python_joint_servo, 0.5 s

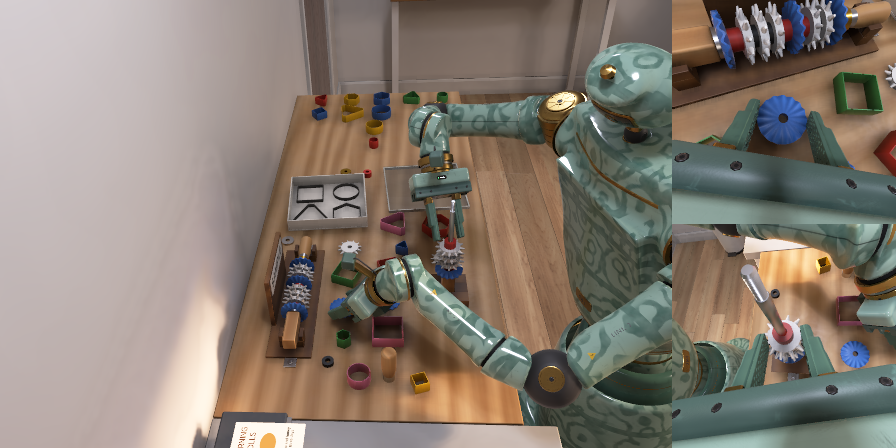R joints 83 48 -52 128 -106 84 -36, 446 -70 173, 5 71 -71, 100 -7 1, 37. L joints 73 8 -58 80 65 -73 -150, 661 -76 32, 46 -54 -70, -74 -67 2, 54. Torso joints 178. Base. Camera 818 816 937, -13 -78 -61, -97 22 -6
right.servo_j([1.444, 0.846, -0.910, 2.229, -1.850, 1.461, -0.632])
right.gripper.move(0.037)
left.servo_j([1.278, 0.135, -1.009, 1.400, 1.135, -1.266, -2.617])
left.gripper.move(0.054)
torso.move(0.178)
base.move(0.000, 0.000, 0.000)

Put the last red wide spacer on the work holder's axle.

right.servo_j([1.299, 1.189, -0.755, 2.241, -1.681, 1.387, -0.757])
left.servo_j([1.407, 0.234, -0.975, 1.701, 1.447, -1.629, -2.392])
left.gripper.move(0.044)
